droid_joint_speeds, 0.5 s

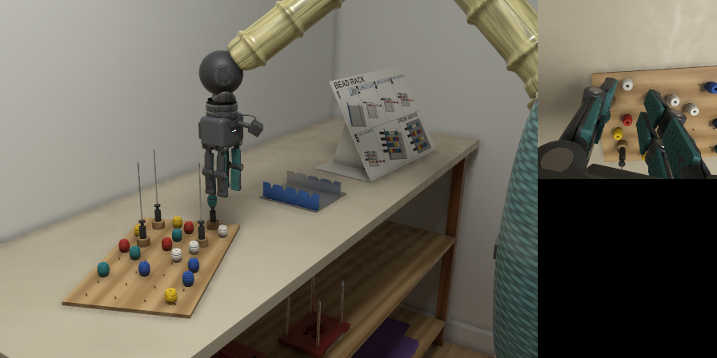R joints 138 10 31 98 -34 -54 41, 752 -38 129, 0 0 -100, 0 100 0, 36. Torso joints 559. Base. Camera 97 914 541, 47 -82 -33, -87 -50 1

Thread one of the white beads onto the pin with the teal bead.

[-0.02, -0.01, -0.01, 0.01, -0.01, 0.03, 0.01, 0.68, -0.001, 0.000, 0.000, 0.000]
